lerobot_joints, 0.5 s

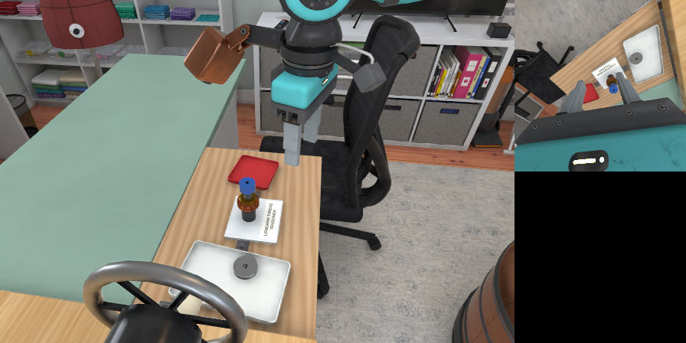R joints -30 18 80 0 82 30, 740 386 941, 0 0 -100, 0 100 0, 56. Camera 587 770 1242, 39 -65 -65, -87 -50 -2
{"j1.pos": -29.6, "j2.pos": 18.2, "j3.pos": 79.5, "j4.pos": 0.0, "j5.pos": 82.2, "j6.pos": 29.6, "grip.pos": 51}

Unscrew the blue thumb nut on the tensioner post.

{"j1.pos": -29.2, "j2.pos": 20.5, "j3.pos": 77.1, "j4.pos": 0.1, "j5.pos": 82.4, "j6.pos": 62.9, "grip.pos": 40}
